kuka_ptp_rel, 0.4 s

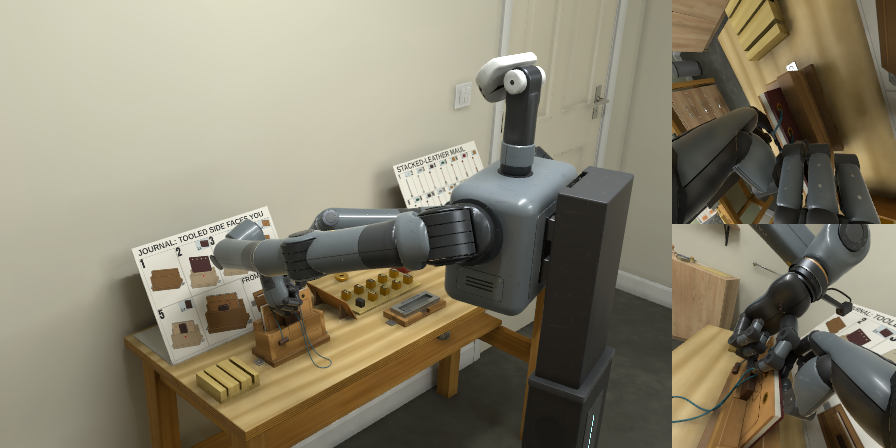R joints 41 26 -42 77 85 -50 -28, 610 30 115, -12 38 -92, 50 82 27, 0, tips 17 38 107, 24 51 109, 6 43 72, -13 40 64. L joints 68 28 -78 39 -69 93 -62, 565 34 125, -27 -78 -56, 45 -62 64, 0, tips 17 -39 107, 24 -51 108, 6 -44 67, -13 -41 60. Torso joints 720. Base. Camera -459 1385 1058, 51 -76 -39, -83 -56 1

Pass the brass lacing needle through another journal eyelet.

R: SET_thumb({thumb_x 0.0, thumb_y 1.3, thumb_z 0.0})
R: SET_index({index_x -0.6, index_y -2.5, index_z -1.4})
R: SET_middle({middle_x 0.0, middle_y 0.1, middle_z -3.9})
R: SET_ring({ring_x -0.1, ring_y 0.1, ring_z -3.6})
L: PTP_REL {A1 0.01, A2 -0.03, A3 0.00, A4 -0.05, A5 0.00, A6 0.01, A7 -0.01}
L: GRIP(5.2)
L: SET_thumb({thumb_x -1.0, thumb_y 9.8, thumb_z 2.1})
L: SET_index({index_x 1.1, index_y -11.7, index_z 1.5})
L: SET_middle({middle_x 0.0, middle_y 0.1, middle_z 6.2})
L: SET_ring({ring_x 0.2, ring_y 0.7, ring_z 6.2})
